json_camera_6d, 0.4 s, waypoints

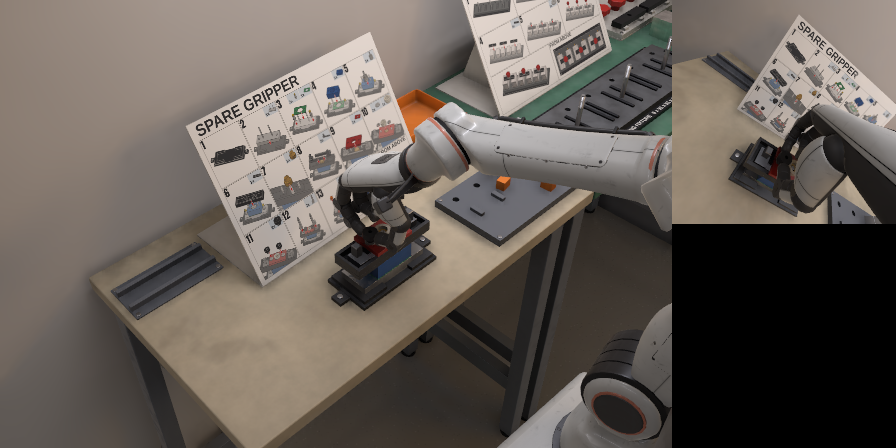R 58 24 1239, 4 74 68, -66 -49 57, 8, tips 21 45 154, 27 85 156, 9 63 99, -14 59 88, -30 58 79. Base. Camera 942, -4 -74 -67
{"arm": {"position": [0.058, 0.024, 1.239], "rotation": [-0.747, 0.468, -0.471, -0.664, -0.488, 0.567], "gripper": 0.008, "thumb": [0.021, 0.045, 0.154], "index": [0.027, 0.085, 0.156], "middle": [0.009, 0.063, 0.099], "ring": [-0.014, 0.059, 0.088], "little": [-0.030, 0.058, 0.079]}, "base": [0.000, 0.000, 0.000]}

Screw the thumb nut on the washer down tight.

{"arm": {"position": [0.058, 0.025, 1.238], "rotation": [-0.748, 0.468, -0.471, -0.663, -0.488, 0.567], "gripper": 0.015, "thumb": [0.024, 0.040, 0.154], "index": [0.025, 0.091, 0.157], "middle": [0.009, 0.063, 0.098], "ring": [-0.014, 0.058, 0.088], "little": [-0.030, 0.058, 0.079]}, "base": [0.000, 0.000, 0.000]}
